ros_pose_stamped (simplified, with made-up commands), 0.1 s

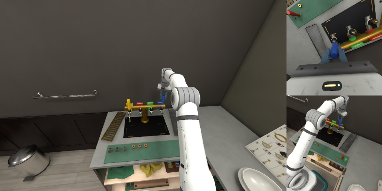R 733 79 346, 0 0 -100, 15 99 0, 26. Base. Camera 13 162 806, 84 11 -53, 13 -99 0
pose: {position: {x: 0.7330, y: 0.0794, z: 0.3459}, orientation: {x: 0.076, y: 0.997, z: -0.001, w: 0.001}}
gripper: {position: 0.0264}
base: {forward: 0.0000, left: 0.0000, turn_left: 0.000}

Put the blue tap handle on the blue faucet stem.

pose: {position: {x: 0.7333, y: 0.0794, z: 0.3416}, orientation: {x: 0.076, y: 0.997, z: -0.001, w: 0.001}}
gripper: {position: 0.0008}
base: {forward: 0.0001, left: 0.0000, turn_left: 0.000}
